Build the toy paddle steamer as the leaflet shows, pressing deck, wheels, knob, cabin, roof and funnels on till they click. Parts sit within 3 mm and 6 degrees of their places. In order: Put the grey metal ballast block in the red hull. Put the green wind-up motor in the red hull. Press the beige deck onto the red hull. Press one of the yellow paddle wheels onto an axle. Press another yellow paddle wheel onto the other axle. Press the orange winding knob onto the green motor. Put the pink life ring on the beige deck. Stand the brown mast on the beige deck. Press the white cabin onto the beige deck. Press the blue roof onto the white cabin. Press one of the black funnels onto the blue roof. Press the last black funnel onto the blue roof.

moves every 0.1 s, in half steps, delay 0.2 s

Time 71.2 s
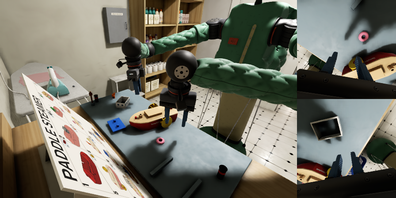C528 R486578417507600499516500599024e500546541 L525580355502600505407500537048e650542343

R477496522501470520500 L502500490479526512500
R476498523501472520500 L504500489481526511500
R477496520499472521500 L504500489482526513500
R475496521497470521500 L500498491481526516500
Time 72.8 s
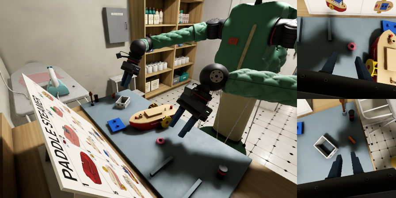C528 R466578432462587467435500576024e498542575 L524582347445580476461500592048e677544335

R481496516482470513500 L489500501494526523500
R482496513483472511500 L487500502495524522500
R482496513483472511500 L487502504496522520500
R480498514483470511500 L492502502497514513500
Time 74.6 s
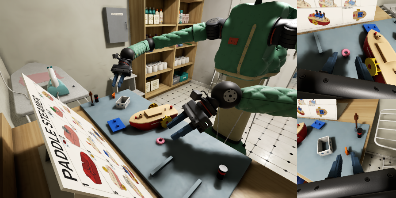C528 R455580437475563427405500533024e504547599 L520583347423562490488500599048e688549335

hold
hold
R497508490500498500500e494504474
R493520477
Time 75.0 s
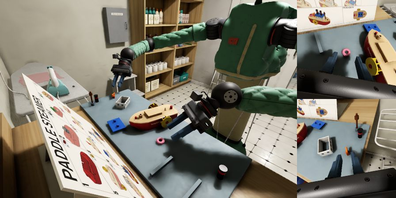C528 R455580436475563427406500533024e504547599 L520583347422562490487500599048e688549335

R492524466500498500500 L503498501
R492526466500498500500
R494520474498498501500
R497514481
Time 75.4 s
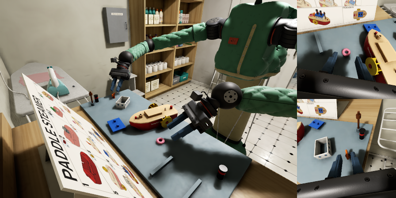C528 R453585430476564427405501531024e503549592 L520584347423562490487500599048e688549335

R500506491
hold
R503496501
R503496501500500500476
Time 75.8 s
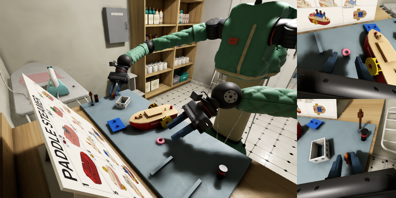C528 R452588427476563426405500531024e503550589 L520583347422562490487500599048e688549335

hold
hold
hold
hold
hold
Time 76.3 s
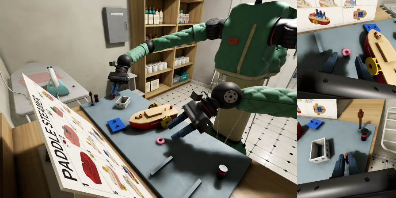C528 R452588427477563426405500531005e503550589 L520583347423562490487500599048e688549335

hold
hold
R505474497500496500500
R513452491500490500500
R537444475501484502500
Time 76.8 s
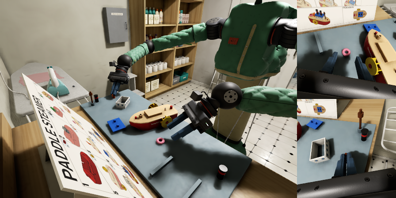C528 R452586427477563426404501530004e503550589 L520583347423562490487500599048e688549335

R564450458500478500500
R582462444500474500500e488494448
R588472439500472500500
R592478437500470500500
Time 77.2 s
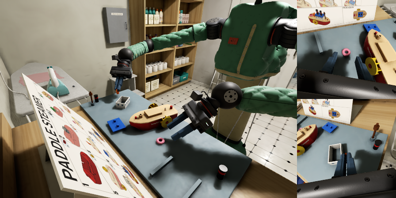C528 R462577420487563423401500517004e501547586 L520583347422562490487500599048e688549335

R592482437500470500500
R591484440500472500500
R593484439500472500500
R591484440500472500500
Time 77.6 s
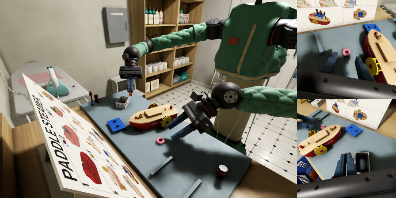C528 R484573405506563423400500492004e499548572 L520583347422562490487500599048e688550335

R591486440500472500500
R589488441500472500500e503510420
R588488443500472500500e505508420
R582490449500474500500
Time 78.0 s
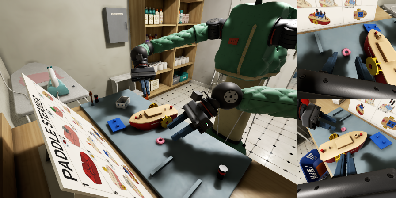C528 R503571391522564426404500471004e499549558 L520583347422562490487500599048e688550335

R568496458500480500500
R545508473499486498500
R525518488499492498500
R510512497
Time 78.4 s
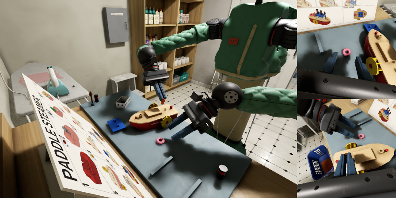C528 R518571381534564431410500457004e501551545 L520583346422562490487500599048e688550335

hold
hold
hold
R501498502
hold
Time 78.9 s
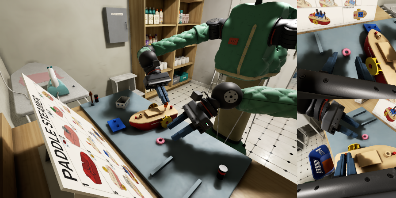C528 R519573380535563431411501455004e501552544 L520583347422562490487500599048e688550335

R500498504
hold
hold
hold
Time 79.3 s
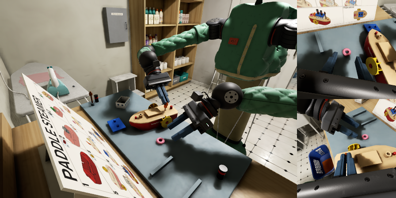C528 R519573380535563431410501455004e501552545 L520583346422562490487500599048e688550335

hold
R500498504501498502500
R500500504
R501504502
R501508502
